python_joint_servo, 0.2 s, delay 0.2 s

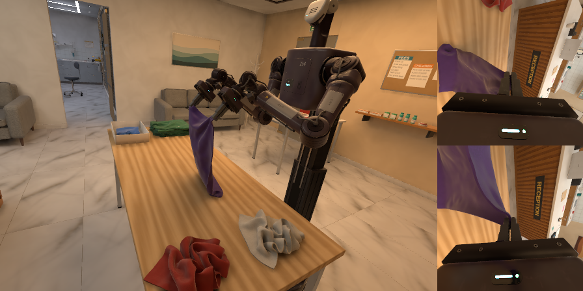R joints 14 -9 3 115 -18 -87 -87, 595 -164 1212, 66 13 -74, 73 15 67, 3. L joints 40 24 -60 114 36 -102 125, 547 71 1213, 66 14 -74, 73 15 67, 3. Torso joints 943. Base. Camera 829 886 1423, -33 -87 -36, -94 31 11
right.servo_j([0.250, -0.160, 0.050, 1.999, -0.320, -1.523, -1.522])
right.gripper.move(0.003)
left.servo_j([0.705, 0.418, -1.054, 1.995, 0.622, -1.774, 2.182])
left.gripper.move(0.003)
torso.move(0.943)
base.move(0.000, 0.000, 0.000)

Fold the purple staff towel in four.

right.servo_j([0.253, -0.161, 0.050, 1.999, -0.321, -1.524, -1.524])
right.gripper.move(0.000)
left.servo_j([0.708, 0.421, -1.057, 1.998, 0.622, -1.774, 2.186])
left.gripper.move(0.000)
